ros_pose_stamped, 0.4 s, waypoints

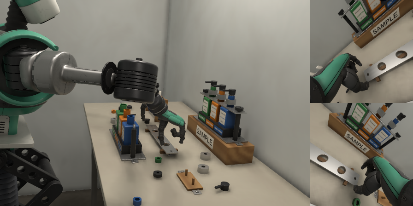R 543 -174 858, 3 -1 -100, 98 -21 3, 39, tips 15 10 124, 15 83 125, 6 44 74, -10 40 66, -21 39 59. L 604 95 856, 2 0 -100, -98 21 -2, 38, tips 15 -11 124, 15 -84 125, 7 -44 74, -10 -40 66, -21 -39 60. Base. Camera -45 -1045 1293, 48 83 -27, 87 -49 6
right_pose: {position: {x: 0.5434, y: -0.1740, z: 0.8583}, orientation: {x: 0.779, y: 0.627, z: 0.010, w: 0.012}}
right_gripper: {position: 0.0388}
right_thumb: {thumb_x: 0.0147, thumb_y: 0.0098, thumb_z: 0.1240}
right_index: {index_x: 0.0148, index_y: 0.0834, index_z: 0.1253}
right_middle: {middle_x: 0.0058, middle_y: 0.0439, middle_z: 0.0740}
right_ring: {ring_x: -0.0100, ring_y: 0.0404, ring_z: 0.0659}
right_little: {little_x: -0.0215, little_y: 0.0394, little_z: 0.0594}
left_pose: {position: {x: 0.6042, y: 0.0946, z: 0.8560}, orientation: {x: -0.626, y: 0.779, z: -0.005, w: 0.010}}
left_gripper: {position: 0.0380}
left_thumb: {thumb_x: 0.0151, thumb_y: -0.0108, thumb_z: 0.1240}
left_index: {index_x: 0.0154, index_y: -0.0836, index_z: 0.1253}
left_middle: {middle_x: 0.0066, middle_y: -0.0440, middle_z: 0.0740}
left_ring: {ring_x: -0.0097, ring_y: -0.0401, ring_z: 0.0658}
left_little: {little_x: -0.0210, little_y: -0.0390, little_z: 0.0597}
base: {forward: 0.0000, left: 0.0000, turn_left: 0.000}

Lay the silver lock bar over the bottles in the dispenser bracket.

right_pose: {position: {x: 0.5424, y: -0.1753, z: 0.8351}, orientation: {x: 0.778, y: 0.628, z: 0.008, w: 0.013}}
right_gripper: {position: 0.0387}
right_thumb: {thumb_x: 0.0147, thumb_y: 0.0114, thumb_z: 0.1240}
right_index: {index_x: 0.0148, index_y: 0.0820, index_z: 0.1253}
right_middle: {middle_x: 0.0058, middle_y: 0.0438, middle_z: 0.0735}
right_ring: {ring_x: -0.0101, ring_y: 0.0404, ring_z: 0.0652}
right_little: {little_x: -0.0208, little_y: 0.0394, little_z: 0.0590}
left_pose: {position: {x: 0.6046, y: 0.0921, z: 0.8257}, orientation: {x: -0.624, y: 0.781, z: -0.006, w: 0.011}}
left_gripper: {position: 0.0277}
left_thumb: {thumb_x: 0.0151, thumb_y: -0.0170, thumb_z: 0.1240}
left_index: {index_x: 0.0154, index_y: -0.0733, index_z: 0.1253}
left_middle: {middle_x: 0.0066, middle_y: -0.0440, middle_z: 0.0741}
left_little: {little_x: -0.0208, little_y: -0.0389, little_z: 0.0597}
base: {forward: -0.0001, left: 0.0004, turn_left: 0.000}
